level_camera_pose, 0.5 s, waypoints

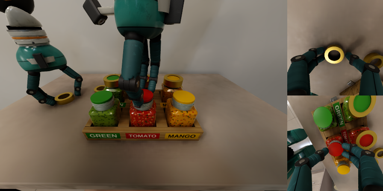R -2 96 151, -1 100 -2, 29 2 96, 32, tips 0 -25 145, 12 25 146, -12 24 146. L -257 177 255, 0 100 0, 82 0 58, 52, tips 0 35 145, 12 -34 146, -12 -34 146. Base. Head 0 35. Camera 195, 0 57 82, 100 0 0
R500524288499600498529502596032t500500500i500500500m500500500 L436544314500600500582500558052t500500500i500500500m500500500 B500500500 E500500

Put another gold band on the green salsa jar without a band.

R499525288499600498529502596017t500511497i500492498m500491498 L436544314500600500582500558027t500477494i500519497m500518497
